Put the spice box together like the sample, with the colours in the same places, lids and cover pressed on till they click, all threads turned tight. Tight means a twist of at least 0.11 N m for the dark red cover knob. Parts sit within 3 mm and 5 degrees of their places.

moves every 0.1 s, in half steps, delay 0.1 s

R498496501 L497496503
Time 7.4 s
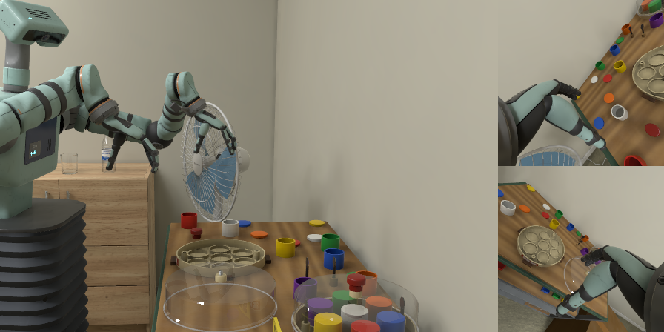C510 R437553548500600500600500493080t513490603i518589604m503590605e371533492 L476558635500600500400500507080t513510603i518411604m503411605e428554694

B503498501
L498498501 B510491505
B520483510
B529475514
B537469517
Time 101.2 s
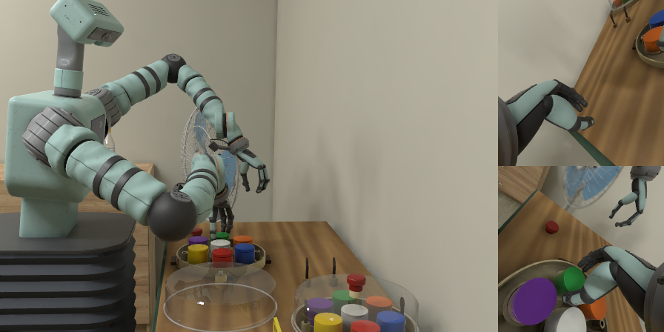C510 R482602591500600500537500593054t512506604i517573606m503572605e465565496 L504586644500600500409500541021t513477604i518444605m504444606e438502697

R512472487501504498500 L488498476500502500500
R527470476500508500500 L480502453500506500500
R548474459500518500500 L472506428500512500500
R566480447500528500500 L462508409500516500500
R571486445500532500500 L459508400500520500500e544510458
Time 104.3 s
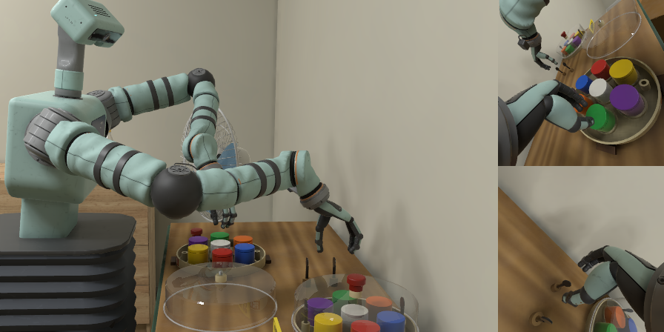C510 R548595541500600500600500508054t512506604i517573605m503572605e467553491 L483596590500600500430500572021t513477604i518444605m504444606e462513670

hold
Ri500501500
Rt500496500i499505500m500491498
Rt500491500i497511500m501472483
Rt500486500i496514499m502466467
Rt500487499i496511498m502474464
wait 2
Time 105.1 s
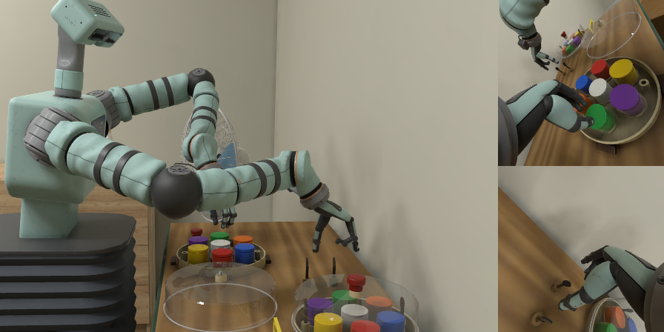C510 R548595541500600500600500508057t512493604i514587605m505539577e467553491 L483596590500600500430500572021t513477604i518444605m504444606e462513670

Rm500499495
Rm500500496
hold
hold
hold
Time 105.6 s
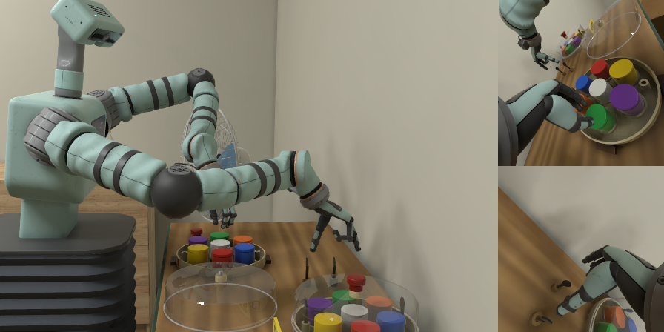C510 R548595541500600500600500508060t512490603i513589604m505536563e467553491 L483596590500600500430500572021t513477604i518444605m504444606e462513670

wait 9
Rt500509501i500490501 L498510499
Rt500515501i500485501 L497522497
Rt500515501i500484501 L497522497
Rt500512500i500487500 L498518499
Rt500512500i500487500 L498520501
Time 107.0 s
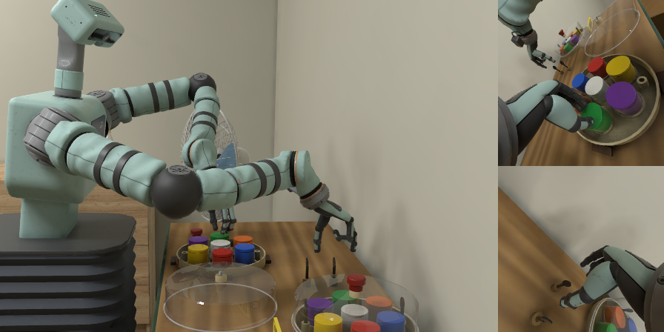C510 R548595541500600500600500508039t512503605i513573605m505536563e467553491 L483601590500600500430500572021t513477604i518444605m504444606e463518669

R496496501t500513500i500488500 L496522501500502500500
Rt500512500i500488500 L497524503i500499500
Rt500509500i500495500 L499518504m500499500
Rt500508500i500495500 L501504502e501498496
Rt500503500i500497500 L509488498e499480489
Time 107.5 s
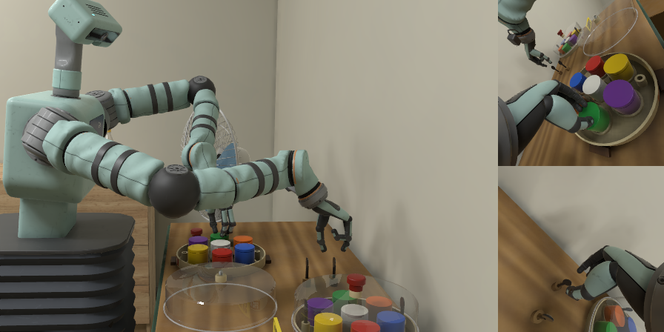C510 R547595541500600500600500508016t512519605i513559605m505536563e467553491 L482602590500600500431500572019t513476604i518445605m504444605e463518669

Ri500499500 L530480489t500502501i500498501
Rt501504499i501495499m500500499 L547480478t500501500i500499500
Rt500502500i500499500m500501500 L555490473
Rt500504499i500496499m500500499 L552496475i500501500
Rt501508498i501493498m500500498 L533498486
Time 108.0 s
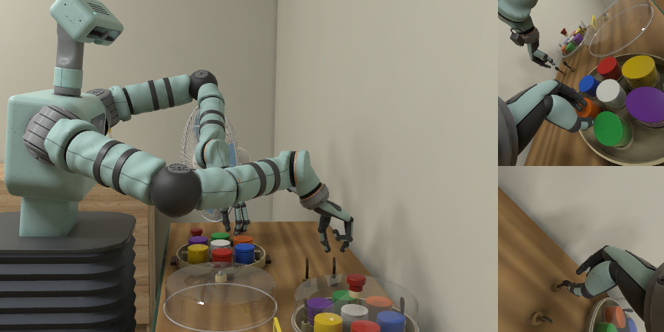C510 R548595541500600500600500508009t513524604i513555605m505537562e467553491 L494599585499600500431499572022t513478604i518443605m504443605e465513660

Rt500499500i500501500m500500501 L509498496
Rm500500501
hold
Ri499502501
hold
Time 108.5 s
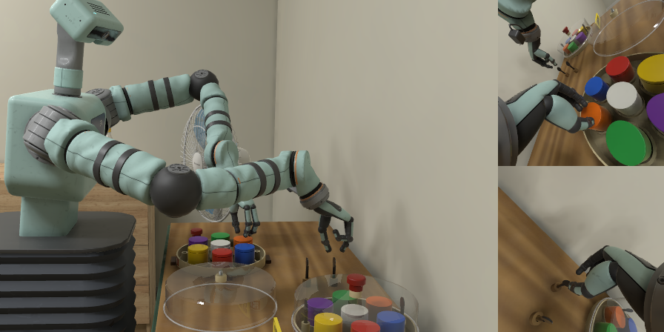C510 R548595541500600500600500508010t513524604i513555605m505537562e467553491 L497600583500600500431500572021t513478604i518444606m504443605e465513659

L500502500
L502512501
L499518502501498498500
L498522501
L498524501500500500500t500499500i500499500
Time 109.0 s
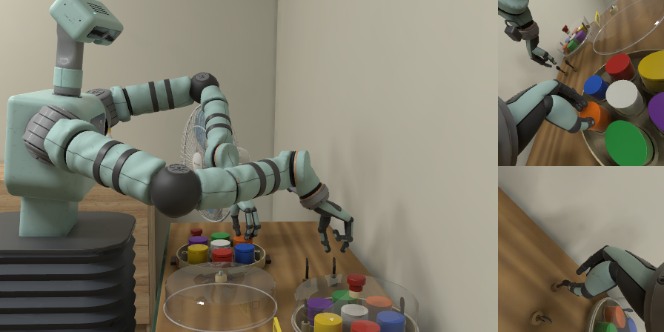C510 R548595541500600500600500508010t513523604i513556606m505536562e467553491 L497602583501600500430501572022t513479604i518445605m504444605e466516659

L497522503
L499514502t501497500i500502500m500501500
L500496500t501492499i500506499m500503500
L500486484t502487497i500509498m500504499
L501480457i500507498m500504499
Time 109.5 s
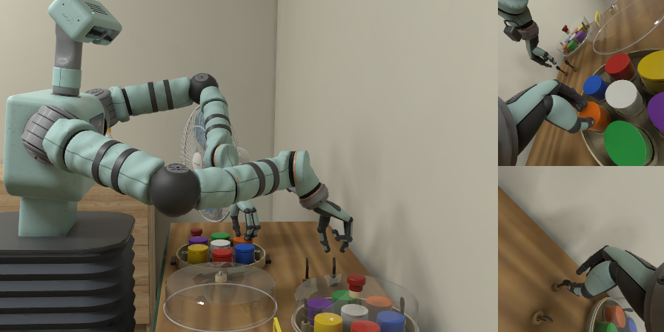C510 R548595541500600500600500508010t513523604i513556606m505536562e467553491 L498601583500600500430500572016t513475604i518447605m504445605e466515658

L499482442t499505501i500495501m500498500e506488439
L498494437m500497501
L499504450
L500510475t500505501
L499518496
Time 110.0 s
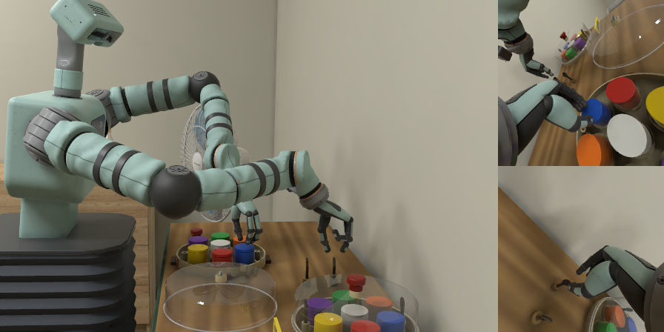C510 R548595540500600500600500508010t513523604i513556606m505536562e467553491 L498601568500600500431500572019t512476604i518444605m504444605e467516645

L498522501
L495524503
L497524503
L498514501
L496496501
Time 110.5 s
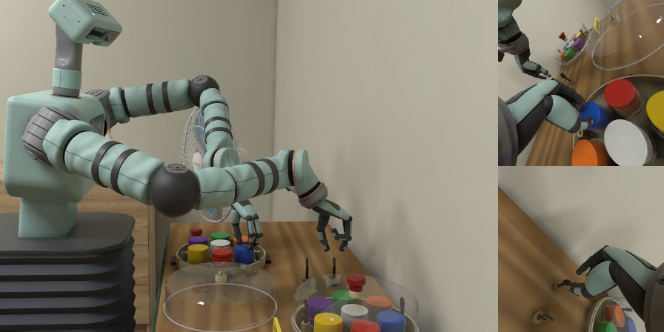C510 R547595541501600500600500508010t513523604i513556606m505536562e467553491 L498602568501600500430501572020t512477604i517444605m504444605e468517644

L482484491t501501501
R498494501 L461480475
L445484465
L441494464
L454504471
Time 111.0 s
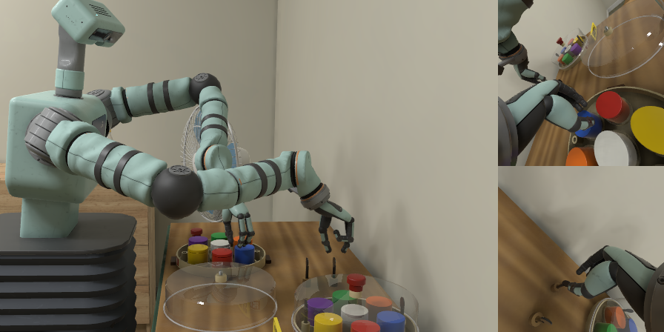C510 R548595541500600500600500508010t513523604i513556606m505536562e467553491 L492599562500600500430500572021t513478605i518444605m504444605e467515641

L479514486e501512482
L492520498
L495522503
L497524503
L497524503
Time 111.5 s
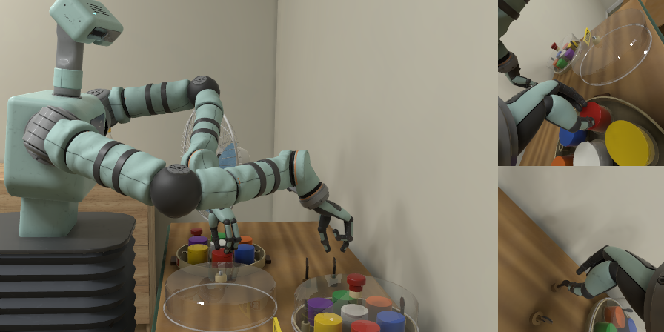C510 R548595541500600500600500508010t513523604i513556606m505536562e467553491 L486602558501600500431501572022t513478605i517444605m504444605e467518637

L497514503t500499500
L495498505i501501500
L481486509
L457480520t500501500
L440484529
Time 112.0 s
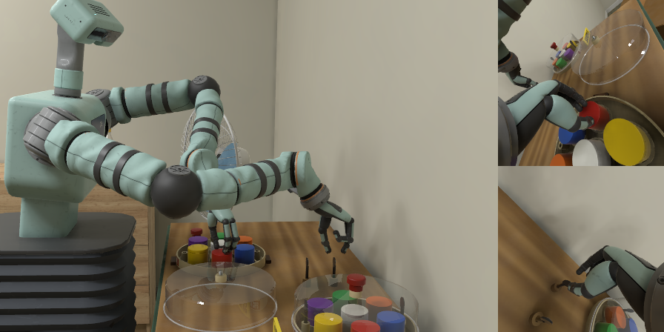C510 R548595540500600500600500508010t513523604i513556606m505536562e467553491 L483600559500600500431500572020t513477605i518444605m504444605e467516640

L436494530
L452500524e499496510
L478500511e499496502
hold
hold
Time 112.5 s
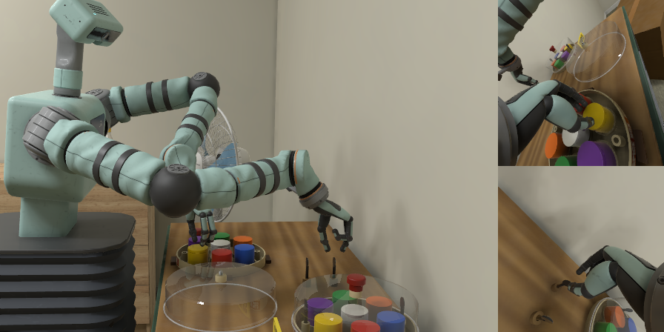C510 R548595541500600500600500508010t513523604i513556606m505536562e467553491 L472600564501600500431501572021t512478604i518444605m504444605e467515643

L498498501
L495502503
L493510504
L495518505
L497522503
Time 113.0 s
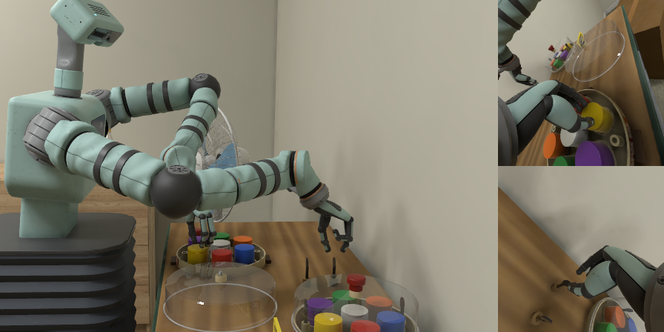C510 R548595541500600500600500508010t513523604i513556606m505536562e467553491 L471601565501600500431500572021t512478604i518444605m504444605e467516643

L497524503
L497524503i499499500
L497514503501500502500t501499500
L498496506t501497500i499502500m500501500
L496484522t501492498i500505499m500503499
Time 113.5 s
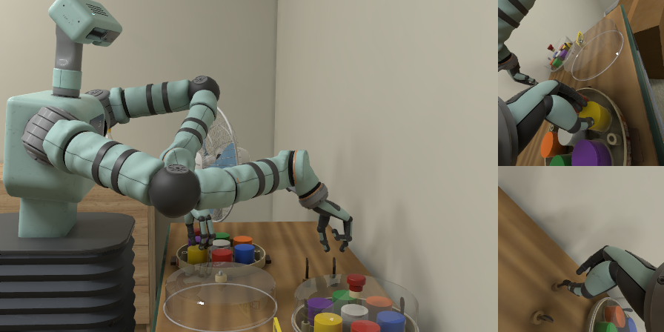C510 R548595541500600500600500508010t513523604i513556606m505536562e467553491 L471602565500600500430500572021t512477604i518443605m504444605e468518643

L494480546t501488497i500509498m500504499
L489484563t500502500i500499500m500499500
L488496567t500506502i500496501m500498501e492494560
L492506552e494502546
L497514528e498512522
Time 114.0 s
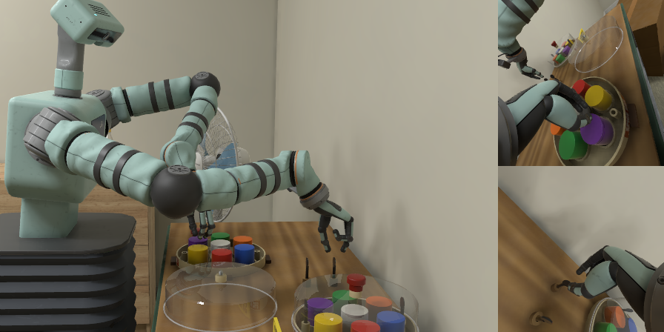C510 R548595541500600500600500508010t513523604i513556606m505536562e467553491 L470600579500600500431500572017t513475604i517446605m504445605e466515657

L497520510
L499522502
L498524501
hold
L499514502m500499501
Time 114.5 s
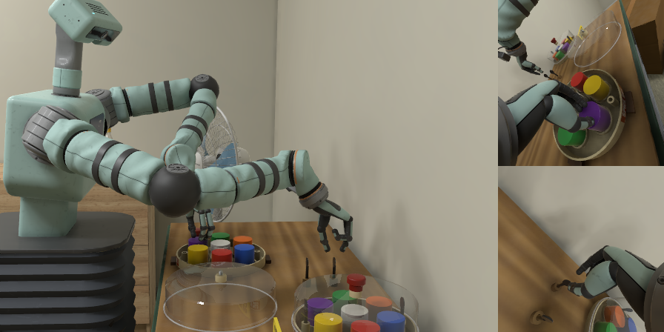C510 R547595541501600500600500508010t513523604i513556606m505536562e467553491 L470602581500600500431500572020t513477604i517445605m503444605e466517658

L502496501i501499501m500499501
L516486494
L538480481
L550484476
L552494475e503494474
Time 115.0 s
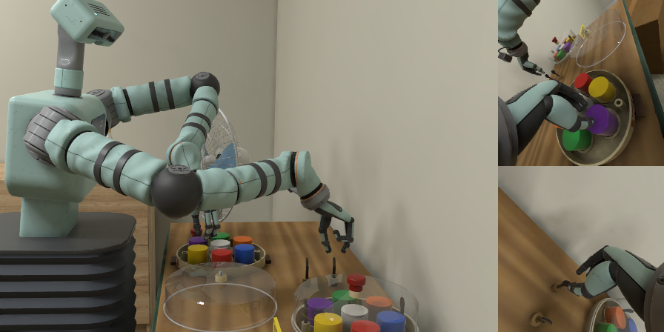C510 R548595541500600500600500508010t513523604i513556606m505536562e467553491 L476600578499600501431499572021t513477605i518443606m504444606e466514655

L543504480e504504476
L523512490e505514489
L506518500e505520497
L498522501e505524495
L497524503i499500500
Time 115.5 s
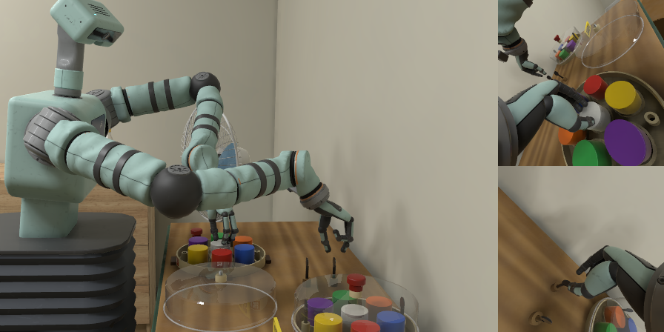C510 R548595541500600500600500508010t513523604i513556606m505536562e467553491 L484601574500600500431500572021t513478605i518444606m504444605e467515652

hold
L497514503
L499498504
L499484504
L495474503
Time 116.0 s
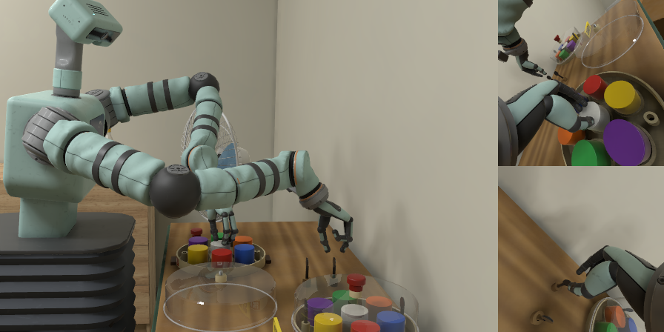C510 R548595541500600500600500508010t513523604i513556606m505536562e467553491 L484602574500600500431500572021t513477605i518444606m503444606e467515652

L493474502
hold
L496494501
hold
hold
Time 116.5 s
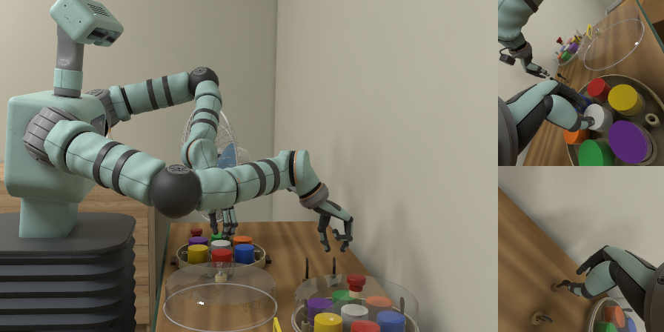C510 R548595541500600500600500508010t513523604i513556606m505536562e467553491 L484598574500600500431500572021t513477605i517444606m503443606e466511652

R498498501 L499496502
R498498501e498500506 L498488501e501510513
R498498501e497494510 L496480501e501516521
Re494488513 L495472503e497510520
Re492484514 L497468503e495502517
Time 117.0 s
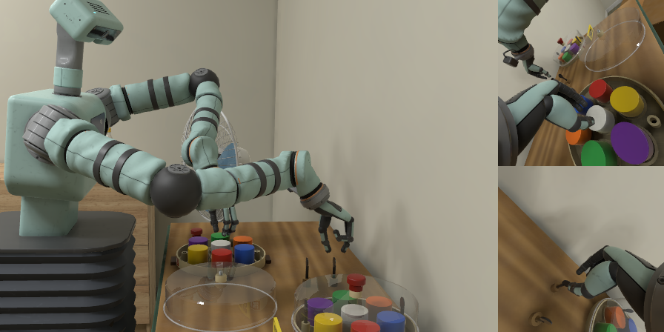C510 R548595541500600500600500508010t513523604i513556606m505536562e466552492 L484595574500600500431499572021t513477605i517444606m503443606e465513656

Re491482516 L499464502e494496515
Re493480519 L498464501e492494514
Re493478519 L498462501e492492512
Re493478519 L498462501e491492510
Re493480517 L499468502e493494511
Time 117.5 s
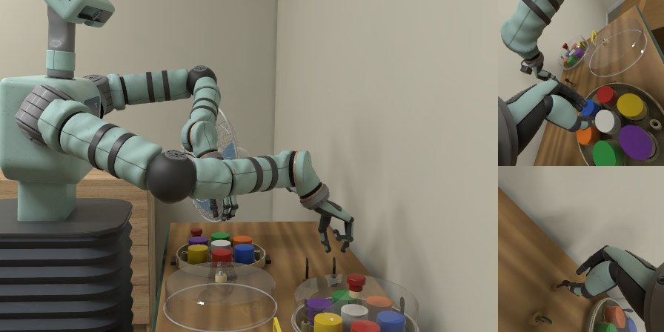C510 R548595541500600500600500508010t513523604i513556606m505536562e464545496 L484585574500600501431499572021t513477605i517444606m503443606e463510659

R498496501e494482515 L498472501e494498509
Re496488514 L498478501e495504509
L498484501e496510507
Le498518508
hold
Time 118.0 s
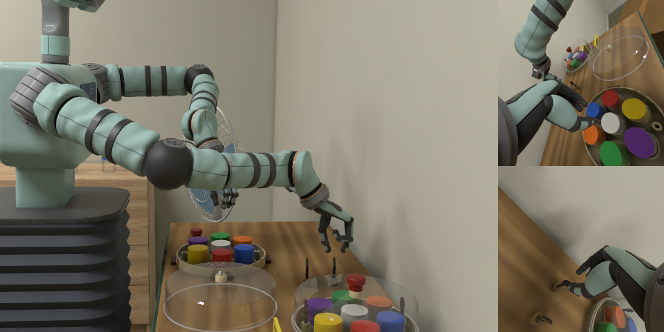C510 R548595541500600500600500508010t513523604i513556606m505536562e463542498 L484579574500600500431499572021t513477605i517444606m503443606e462510661

hold
R498492501
hold
Rt500502500i500497500 L499496504t500501500i500499500
R496504501t500505500i500494500 L503498521t500506500i500494500m500494500
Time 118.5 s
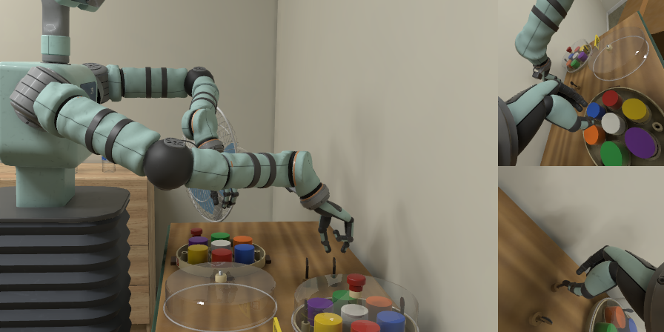C510 R548595541500600500600500508010t513523604i513556606m505536562e463542498 L484579574500600500431500572021t513477605i517444606m503443606e462512662

R494514500 L511500544500496500500t500512500i500488500m500488500
R494518500t500504500i501494500 L518502571500492500500t500517500i500484500m500484500
R498518501t500504500i501494500 L524504596500488500500t500515500i500485500m500486500
R497516503t500504500i501494500 L527504607500484500500m500491499
R498510501t500504500i501494499 L527506607500482500500
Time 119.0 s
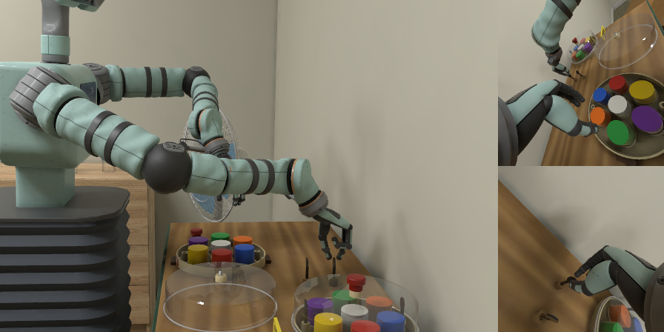C510 R548600540500600500600500508002t513528604i513549606m505536562e462544498 L488580589500600500426500568051t513492605i517429606m503429606e458512674

R498502501t500504500i501495499 L528504605500480500500
Rt500501500i500498499 L526504604500478500500
R496498499t500504499i500496499m500500499 L528504603501480498500e459490553
Rm500500497 L528504603501480498500
Ri501495499 L528506603500482500500
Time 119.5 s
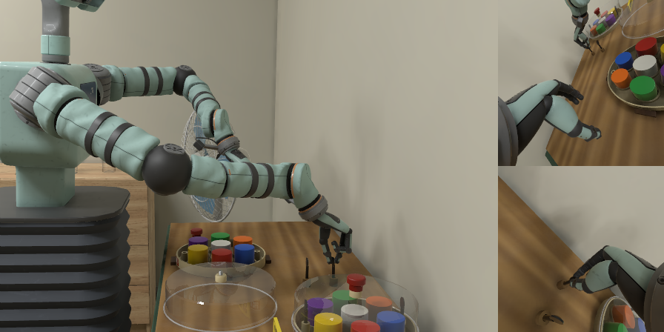C510 R548601541500600500600500508000t513531605i514545605m505537562e462545499 L497582619500600499415501553060t513497605i517424606m503424605e446510693

Rm500500497 L529506601502484501500
Rt501504499m500500498 L523508583502488501500
R498496499502500501500m500500498 L514514557500492500500
R498484499 L506510531
R496470499
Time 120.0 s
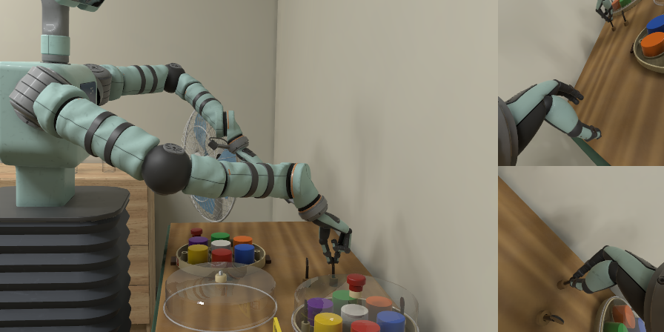C510 R548601541500600500600500508000t513531605i514544606m505537558e462545499 L504586644500600499409500541060t513497605i517424606m503424605e436510702

R487460509
R473456524
R453460545500502500500
R437468564500504500500
R428474574
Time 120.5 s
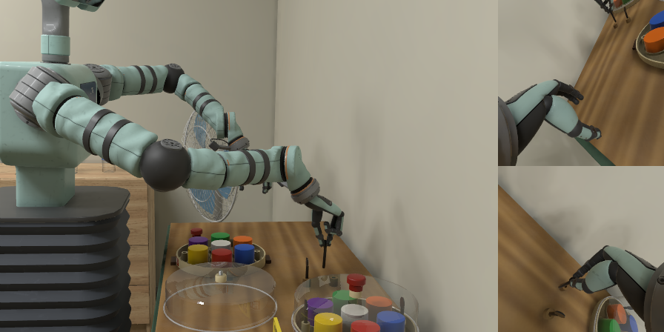C510 R540591548501600500600499507000t513531605i514544606m505537558e461543496 L504586644500600499409500541060t513497605i517424606m503424605e436510702

R425480577499504502500
R426482575499504502500e508504525
R428482574500504500500e511504530
R440492561
R457502544
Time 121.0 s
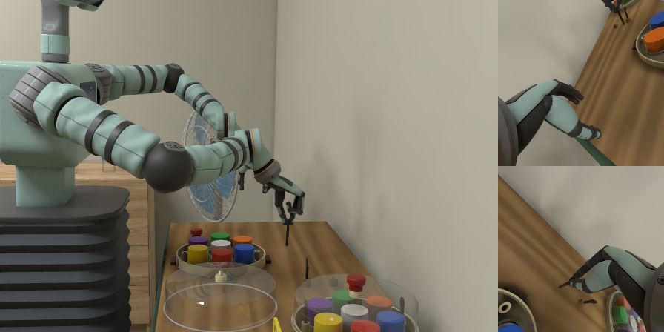C510 R521587569501600500600499503000t513531605i514544606m505537558e463545501 L504586644500600499409500541060t513497605i517424606m503424605e436510702

R475502524
hold
hold
hold
hold
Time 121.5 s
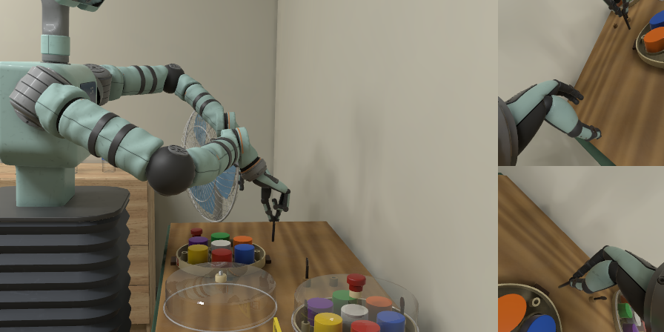C510 R517588574500600500600500503000t513531605i514544606m505537558e463546503 L504586644500600499409500541060t513497605i517424606m503424605e436510702

hold
R499498496 L497496497
hold
hold
R485498502
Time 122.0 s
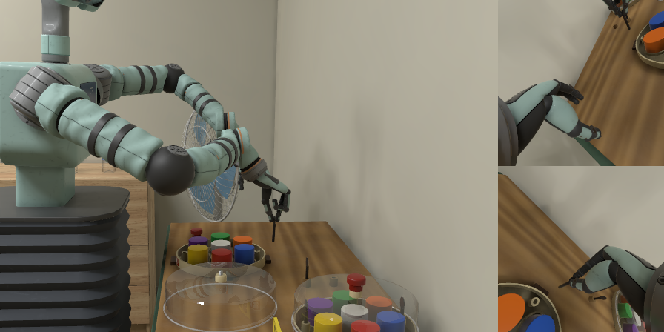C510 R517588573500600500600500503000t513531605i514544606m505537558e463546503 L504586644500600499409500541060t513497605i517424606m503424605e436510702

R471500507
R466504512
R463506513
R468510510
R477516508
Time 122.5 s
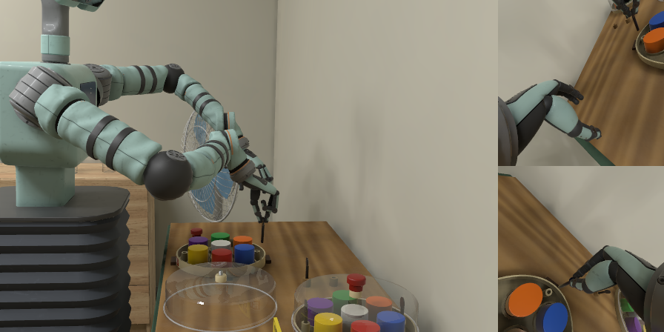C510 R509590576501600500600499503000t513531605i514544606m505537558e461549503 L504586644500600499409500541060t513497605i517424606m503424605e436510702

R489518503
R496514499
R498506499
R498500499
hold
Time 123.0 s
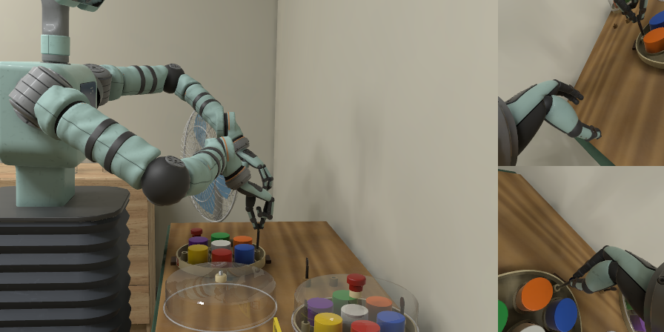C510 R507593577500600500600500503000t513531605i514544606m505537558e461551504 L504586644500600499409500541060t513497605i517424606m503424605e436510702

hold
R497502497
R497506497
R498508499
R498508499
R498506499
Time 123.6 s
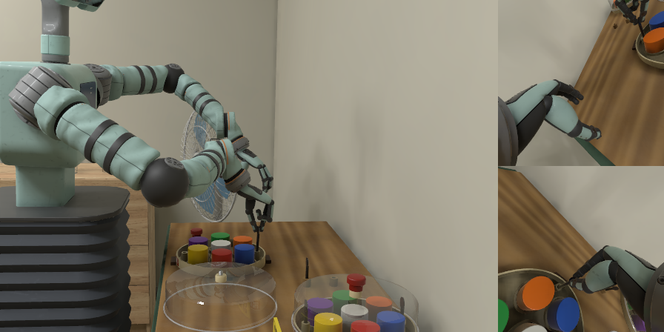C510 R507595577500600500600500503000t513531605i514544606m505537558e460552504 L504586644500600499409500541060t513497605i517424606m503424605e436510702

R498504499
hold
hold
hold
R494502498
R492508500
